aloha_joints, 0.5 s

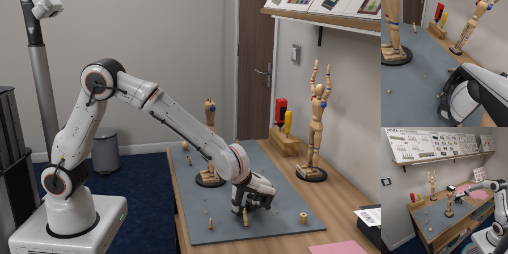R joints 4 22 105 36 54 -97, 623 104 12, -12 12 -99, 68 74 0, 0, tips 25 51 154, 26 81 156, 9 61 96, -14 57 86, -30 57 78. Torso joints 383. Camera 626 -925 697, -16 92 -35, 99 16 -3
[0.075, 0.391, 1.836, 0.634, 0.943, -1.695, 0.00, 0.025, 0.051, 0.154, 0.026, 0.081, 0.156, 0.009, 0.061, 0.096, -0.014, 0.057, 0.086, -0.030, 0.057, 0.078, 0.383]

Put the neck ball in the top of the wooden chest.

[0.074, 0.357, 1.820, 0.588, 0.981, -1.655, 0.00, 0.025, 0.056, 0.152, 0.027, 0.076, 0.154, 0.009, 0.063, 0.090, -0.015, 0.060, 0.079, -0.030, 0.059, 0.073, 0.383]
